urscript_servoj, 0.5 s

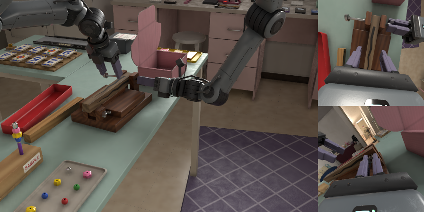R joints 26 15 -114 54 62 13 -97, 397 36 85, 66 75 0, 69 -61 -39, 15. L joints 13 48 -49 119 -51 -48 -108, 353 153 149, 30 -25 -92, -66 -75 -1, 55. Torso joints 727. Base. Camera -801 286 624, 86 -22 -47, -26 -97 -1
servoj([0.4472, 0.2612, -1.9810, 0.9477, 1.0883, 0.2268, -1.6855]) # right
rq_move(215) # right
servoj([0.2219, 0.8458, -0.8504, 2.0758, -0.8902, -0.8407, -1.8844]) # left
rq_move(107) # left
set_torso([0.727])
set_base([0.000, 0.000, 0.0000])

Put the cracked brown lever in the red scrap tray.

servoj([0.4479, 0.2619, -1.9815, 0.9493, 1.0878, 0.2259, -1.6860]) # right
rq_move(255) # right
servoj([0.2188, 0.8019, -0.8875, 1.9831, -0.7858, -0.8322, -1.9932]) # left
